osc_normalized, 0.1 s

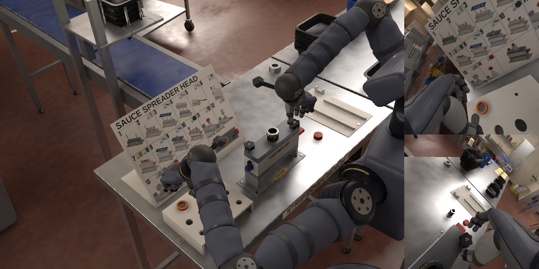R 377 -22 175, 0 0 -100, 18 -98 0, 45, tips 15 17 124, 24 78 125, 7 77 125, -10 41 59, -22 40 53. L 488 380 116, -1 0 -100, -100 -10 1, 31, tips 16 -15 108, 16 -78 108, 6 -44 74, -10 -40 66, -22 -39 59. Base. Camera -195 908 1070, 55 -51 -66, -73 -68 -9

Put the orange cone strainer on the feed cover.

[0.028, -0.107, 0.068, 0.000, 0.000, 0.113, 0.08, 0.000, 0.000, 0.000, 0.000, 0.000, 0.000, 0.000, 0.000, 0.000, 0.000, 0.004, 0.008, 0.000, 0.000, 0.000, 0.009, 0.017, -0.076, 0.001, -0.002, 0.007, 0.43, -0.001, -0.017, -0.002, 0.002, 0.019, 0.000, 0.002, -0.003, -0.010, 0.000, 0.000, -0.006, 0.002, 0.000, -0.006, 0.000, 0.000, 0.000]
